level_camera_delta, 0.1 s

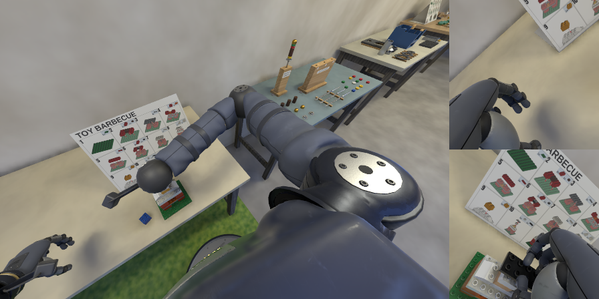R -229 494 227, -1 100 0, -60 -1 80, 8, tips 17 31 107, 18 62 108, 6 45 63, -10 43 56, -22 41 51. L -465 540 15, 0 100 0, 55 0 -83, 50, tips 15 -14 124, 24 -79 125, 6 -79 125, -10 -41 66, -21 -39 59. Base. Head -37 53. Camera 662, 0 80 60, 100 0 0

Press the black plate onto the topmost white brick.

R500502500500500500492t500502499i501495498m500499502r500499502l501500502 L500500500500500500501t500500500r500500500l500500500 B500500500 E501500
